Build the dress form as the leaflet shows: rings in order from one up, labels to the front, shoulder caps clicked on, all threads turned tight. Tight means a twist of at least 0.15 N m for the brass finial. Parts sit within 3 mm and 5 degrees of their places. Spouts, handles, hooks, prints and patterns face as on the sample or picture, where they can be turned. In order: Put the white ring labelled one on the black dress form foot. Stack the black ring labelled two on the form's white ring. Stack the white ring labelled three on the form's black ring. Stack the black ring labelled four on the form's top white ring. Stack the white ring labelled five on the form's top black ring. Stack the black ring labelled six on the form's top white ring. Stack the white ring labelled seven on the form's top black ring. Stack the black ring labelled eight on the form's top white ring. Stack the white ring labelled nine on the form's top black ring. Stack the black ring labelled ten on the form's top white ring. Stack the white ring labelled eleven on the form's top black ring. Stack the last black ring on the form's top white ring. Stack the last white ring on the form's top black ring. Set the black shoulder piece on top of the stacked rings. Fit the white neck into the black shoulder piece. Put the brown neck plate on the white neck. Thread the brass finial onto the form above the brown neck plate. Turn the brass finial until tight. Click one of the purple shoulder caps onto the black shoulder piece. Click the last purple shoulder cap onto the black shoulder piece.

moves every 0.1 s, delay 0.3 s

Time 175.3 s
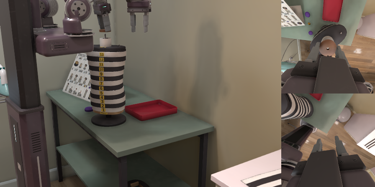C516 R498533617500600500596500472045e446432605 L456537670516598509547500412054e398433675

L499500500500500500500
hold
hold
L500505501
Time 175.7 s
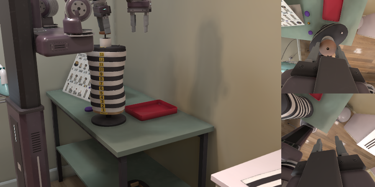C516 R498533617500600500596500472045e446432605 L456539670516598508547500412054e399434675

L500510501
L499513501
L499512501
L499508501
